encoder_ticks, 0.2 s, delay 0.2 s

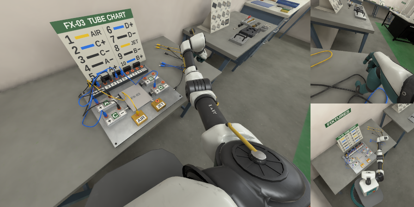R joints 66 31 40 -15 -73 83, 622 -647 35, 34 -5 -94, -15 -99 0, 41, tips 15 8 116, 15 85 117, 7 44 74, -10 40 66, -22 39 60. Torso joints 208. Base. Head -27 48. Camera 143 -41 486, 46 -30 -84, -44 -89 7
2805,2402,2501,1872,1214,2995,41,15,8,116,15,85,117,7,44,74,-10,40,66,-22,39,60,208,0,0,2048,1742,2594

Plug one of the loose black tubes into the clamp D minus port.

2829,2407,2521,1871,1177,2972,41,15,8,116,15,86,117,7,44,74,-10,40,66,-21,39,59,208,0,0,2048,1742,2594
